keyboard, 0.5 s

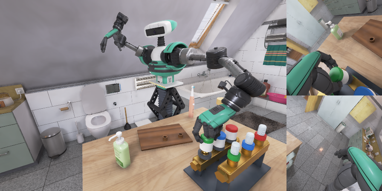R -212 -3 949, 0 100 0, -89 0 -46, 96, tips 15 -12 123, 21 106 124, 4 106 125, -13 107 122, -28 104 102. L 210 322 400, 0 100 0, 100 0 4, 37, tips 16 -19 124, 24 -71 125, 6 -71 125, -10 -43 56, -22 -42 51. Base. Camera 1393, -2 34 94, 100 7 0

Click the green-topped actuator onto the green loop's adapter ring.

L> a2 f19 x17 thumb 3 -30 -16 index -2 18 -7 middle -1 17 -8
